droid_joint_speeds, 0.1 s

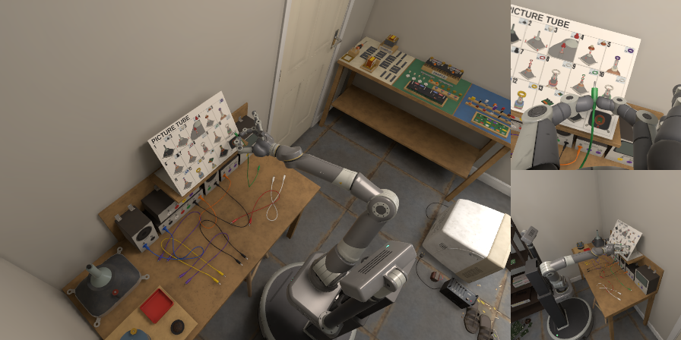R joints 106 29 106 109 76 1 -26, 711 -124 445, 98 13 -14, 15 -97 18, 4, tips 0 -16 158, 30 126 156, 0 10 161, -30 126 155. Torso joints 531. Camera 117 593 1460, 33 -49 -81, -77 -63 7

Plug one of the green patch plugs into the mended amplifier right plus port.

[-0.35, 0.37, 0.26, 0.48, -1.06, -1.28, 1.54, 1.00, 0.000, 0.000, 0.000, 0.000, 0.000, 0.000, 0.000, 0.000, 0.000, 0.000, 0.000, 0.000, 0.011]
